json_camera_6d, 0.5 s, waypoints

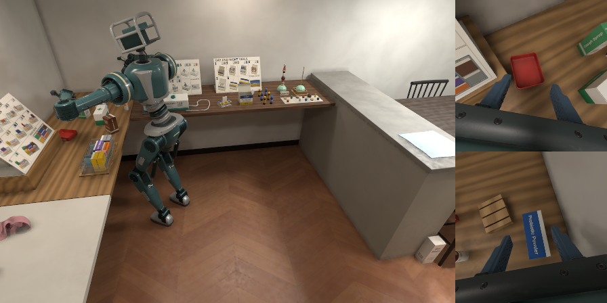R -915 -633 2302, -62 68 38, -14 -57 81, 66. L -1007 -228 1656, -53 41 74, 57 -47 67, 66. Base. Camera 1776, 1 -81 -58
{"right": {"position": [-0.915, -0.633, 2.302], "rotation": [-0.771, -0.450, -0.450, -0.137, -0.573, 0.808], "gripper": 0.066}, "left": {"position": [-1.007, -0.228, 1.656], "rotation": [-0.625, -0.781, -0.012, 0.573, -0.469, 0.672], "gripper": 0.066}, "base": [0.000, 0.000, 0.000]}

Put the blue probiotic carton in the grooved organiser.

{"right": {"position": [-0.930, -0.598, 2.330], "rotation": [-0.763, -0.463, -0.451, -0.129, -0.576, 0.807], "gripper": 0.065}, "left": {"position": [-1.007, -0.228, 1.656], "rotation": [-0.625, -0.781, -0.012, 0.573, -0.469, 0.672], "gripper": 0.066}, "base": [0.000, 0.000, 0.000]}
